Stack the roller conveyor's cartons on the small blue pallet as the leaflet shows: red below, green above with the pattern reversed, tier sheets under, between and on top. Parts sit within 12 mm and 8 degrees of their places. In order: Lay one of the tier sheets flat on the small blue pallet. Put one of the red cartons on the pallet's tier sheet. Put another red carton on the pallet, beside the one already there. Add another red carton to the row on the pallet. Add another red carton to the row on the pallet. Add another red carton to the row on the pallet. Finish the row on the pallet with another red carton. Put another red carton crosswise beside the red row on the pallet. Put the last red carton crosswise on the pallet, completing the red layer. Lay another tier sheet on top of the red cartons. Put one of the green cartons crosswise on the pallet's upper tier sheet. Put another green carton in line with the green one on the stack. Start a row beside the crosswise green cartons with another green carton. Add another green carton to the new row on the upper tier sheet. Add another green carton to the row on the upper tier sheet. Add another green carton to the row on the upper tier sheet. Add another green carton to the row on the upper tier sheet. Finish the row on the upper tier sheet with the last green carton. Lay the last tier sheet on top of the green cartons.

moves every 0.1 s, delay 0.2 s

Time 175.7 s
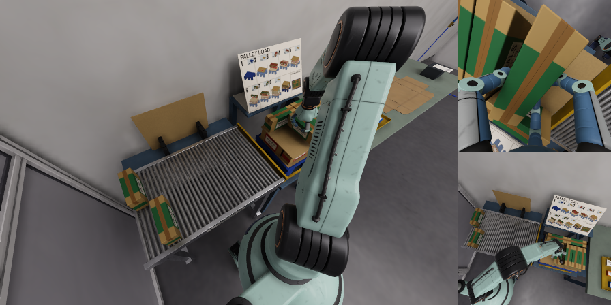C555 R597648395522597514418526449055t500450646i523516644m477516644e560530325 E469555

R502511507500500499500
R501510504500500499500
R501506502
R500503501
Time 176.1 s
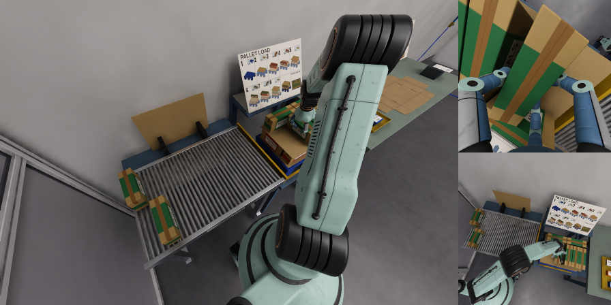C555 R597652398523597513418526449055t500450646i523516644m477516644e560533329 E469555

hold
hold
R501503500t500524495i496488497m503489497
Rt500508499i499496499m501496499
Rt500499500i501500500m499500500
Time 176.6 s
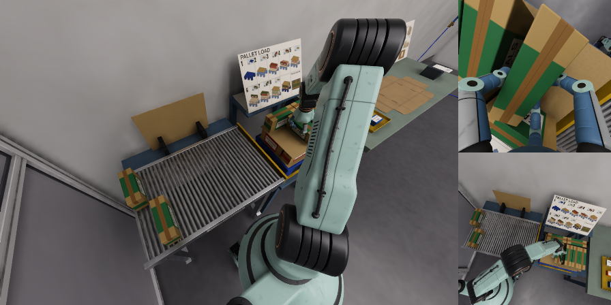C555 R597654398523596513418527450055t500450646i523516644m477516644e561534330 E469555

R500502500t500497500i503501500m497501500
R500500500t500496500i505502501m495502501
R499497499t500490500i524511502m476511502
R499494499499500501500t500489500i522510502
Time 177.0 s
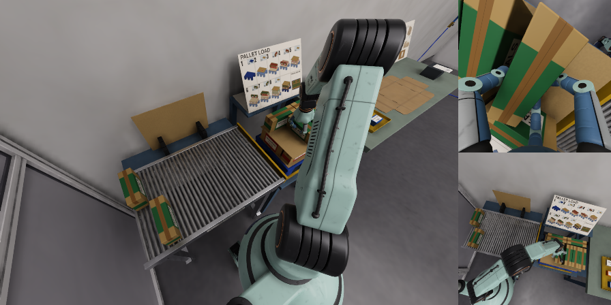C555 R598654398523596513418527449058t500446646i523517644m477517644e561534330 E469555

R499491499498500503500t500491500m484508501
R502489501497500505500t500495500i506502500m494503500
R504488502496500506500
R506488504495500508500t500499500m499500500
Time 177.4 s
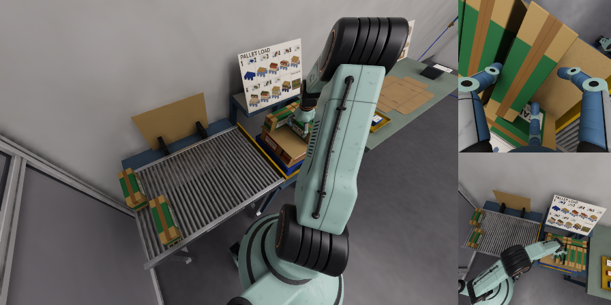C555 R597652398521597512417524449096t500435646i544527647m456526646e561534329 E469555

R506488504495500508500t500495499i503502500m497501500
R499489499497500505500
R487489491t500502500m497501500
R470485480500500501500t500508501
